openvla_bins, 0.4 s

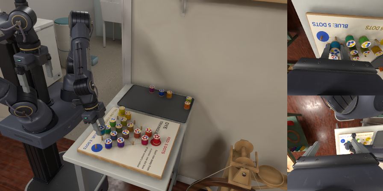R -383 -52 822, -4 84 55, 34 -50 79, 110. L -195 158 1031, 24 87 44, 38 -50 78, 32. Base. Camera 791, 4 -84 -55

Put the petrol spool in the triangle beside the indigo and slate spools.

128 128 128 128 128 128 255 128 145 139 128 128 128 56 128 128 128
